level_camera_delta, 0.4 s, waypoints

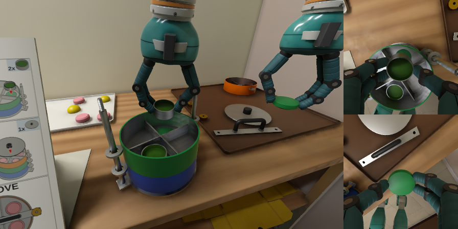R 244 118 273, 0 100 0, 94 0 -35, 38, tips 0 -28 145, 12 27 146, -12 27 146. L -14 124 258, -10 98 16, 99 10 -1, 37, tips 0 27 145, 12 -27 147, -12 -26 147. Base. Head 30 30. Camera 261, 0 50 87, 100 0 0

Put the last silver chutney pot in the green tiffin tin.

R500500500500500500485t500508498i500493499m500494499 L501523503500501500485t500490497i500508498m500508498
